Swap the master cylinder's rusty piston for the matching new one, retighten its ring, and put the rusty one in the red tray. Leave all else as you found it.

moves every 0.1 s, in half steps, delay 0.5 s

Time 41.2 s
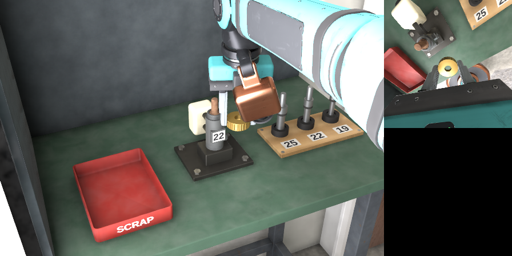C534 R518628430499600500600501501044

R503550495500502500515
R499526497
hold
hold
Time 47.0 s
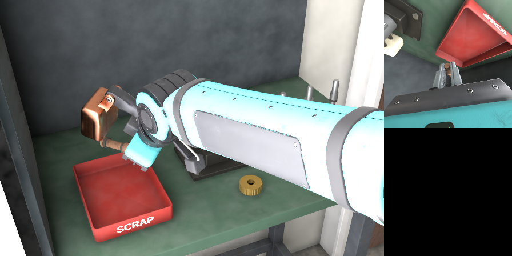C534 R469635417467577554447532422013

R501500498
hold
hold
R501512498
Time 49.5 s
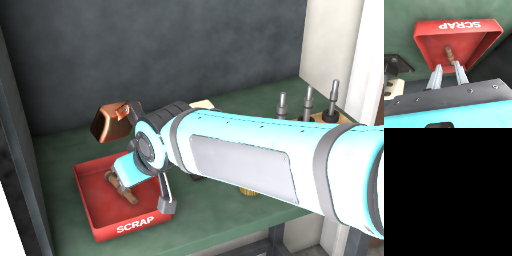C534 R468644414464579550418500442030

R632462563501528498506
R633466564501530498500
R633470566501530498500
R633476566502530496500
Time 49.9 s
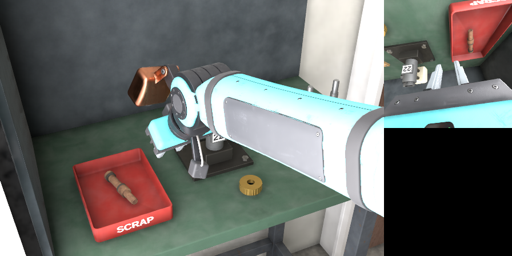C534 R486633423471580552412499452030

R632480568502528496500
R632484570504528497500
R631488574503528499500
R630494576504528500500
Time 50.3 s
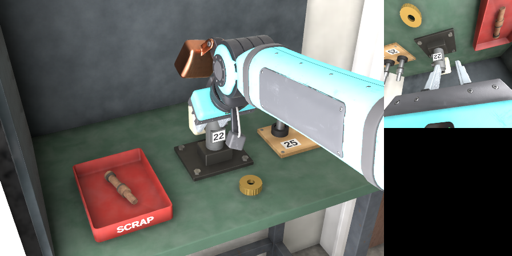C534 R506626433479580556406499466036

R628502579504526500500
R624508582505524498500
R616520584505522498500
R597534586505520498500
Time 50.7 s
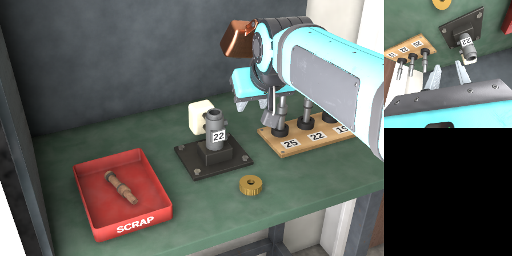C534 R530623445490580559402500483036

R575548581505518498500
R546552567
R525548552
R510542537
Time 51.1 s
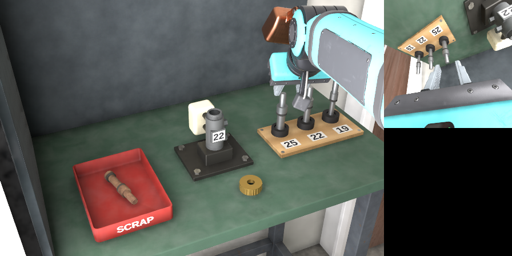C534 R547623456496579561400499495036

R505536530
R501524519
hold
hold
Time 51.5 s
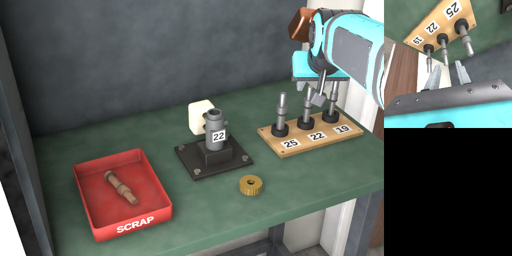C534 R561629469503578563400500505036

hold
hold
hold
R498498499
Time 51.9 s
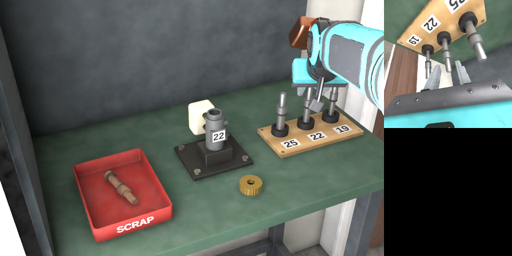C534 R562636475504578563400500506036

hold
hold
R498496499500500500464
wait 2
R499498497
R499486497
R499464497
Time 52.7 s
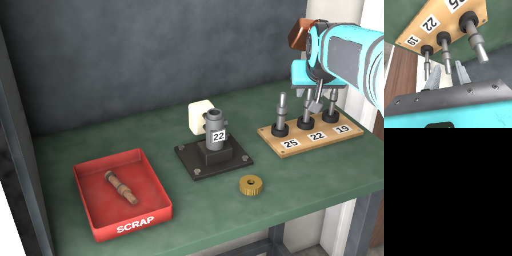C534 R562636475504577563400500506036

R496432495500498500500
R490398493500494500500
R476376485500490500500
R458364477499486502500
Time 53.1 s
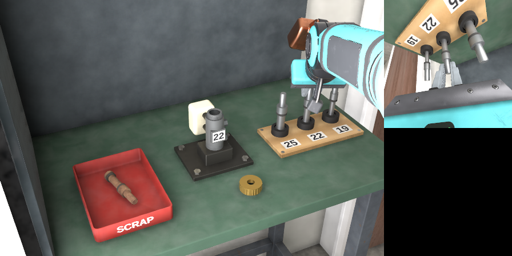C534 R562636475504578563400500506013

R434368467497482501500
R411380455499480502500
R391400444500478500500
R377422437500476500500
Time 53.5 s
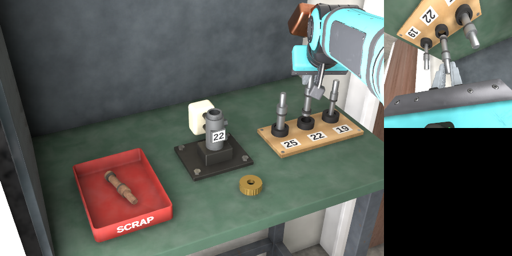C534 R561626475503578563400500504013

R367444431500476500500
R360466430500476500500
R358486427502478501500
R356504426501480503500
